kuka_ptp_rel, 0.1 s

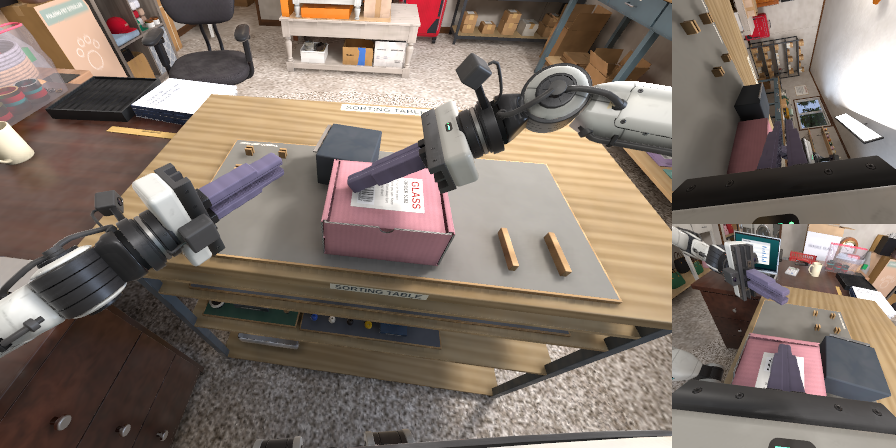R joints 94 56 -98 107 -51 40 -49, 482 -58 112, 15 81 -57, 98 -18 0, 0. L joints 21 58 -42 131 3 -13 -37, 486 73 145, 70 -72 0, 0 0 100, 8. Torso joints 280. Base. Head -3 50. Camera 146 -4 414, 64 -4 -77, -6 -100 0

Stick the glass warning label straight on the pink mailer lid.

R: PTP_REL {A1 -0.02, A2 0.01, A3 -0.03, A4 0.00, A5 0.02, A6 -0.03, A7 -0.05}
L: GRIP(9.2)
